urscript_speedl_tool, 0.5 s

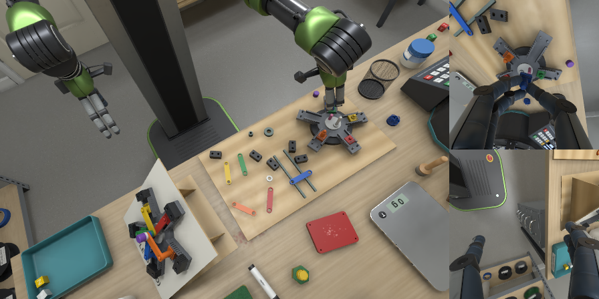R -363 534 362, 15 96 -25, 47 -29 -83, 126, tips 0 -75 146, 12 74 147, -12 74 147. L 241 556 393, 27 96 -11, 4 10 99, 2, tips 0 11 145, 12 -12 147, -12 -4 145. Base. Camera 697, -7 90 42, 100 8 0

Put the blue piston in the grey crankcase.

speedl(in_tool([0.000, 0.000, 0.000, 0.00, 0.00, 0.00]), a=5) # right
rq_move(0) # right
set_thumb([0.000, 0.000, 0.000]) # right
set_index([0.000, 0.000, 0.000]) # right
set_middle([0.000, 0.000, 0.000]) # right
speedl(in_tool([0.036, 0.009, 0.104, -0.30, 0.41, 0.33]), a=5) # left
rq_move(255) # left
set_thumb([0.000, 0.000, 0.000]) # left
set_index([0.000, 0.000, 0.000]) # left
set_middle([0.000, 0.000, 0.000]) # left
set_base([0.000, 0.000, 0.000])
